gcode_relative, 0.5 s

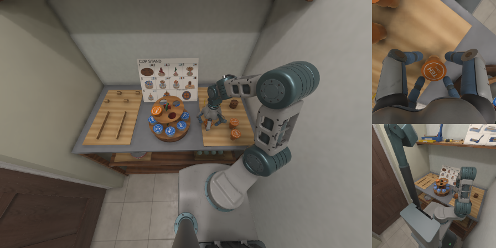R 445 8 71, 0 0 -100, 26 97 0, 76, tips 0 -48 158, 47 0 157, 0 47 158, -47 0 157. Base. Camera 10 162 729, 54 -1 -84, -2 -100 0

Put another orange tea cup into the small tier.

G91 G1 X0.0 Y0.0 Z0.0 A0.0 B0.0 C0.0 S32.9
M100 (thumb) 0.0 18.9 0.1
M100 (index) -17.3 0.0 0.2
M100 (middle) 0.0 -18.4 0.2
M100 (ring) 18.6 0.0 0.1
